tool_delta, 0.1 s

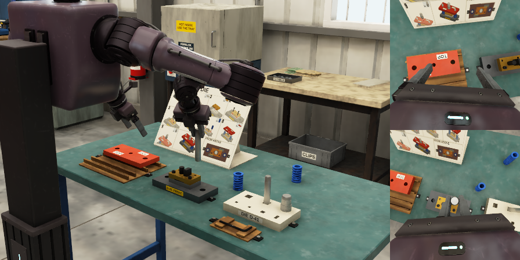R 11 513 1544, 19 85 49, 93 0 -37, 19. L -219 555 1720, 41 86 29, 58 0 -82, 110. Base. Camera 724, 0 31 95, 100 0 0

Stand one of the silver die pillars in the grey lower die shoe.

R508439505507500489481 L500500500 B500500500
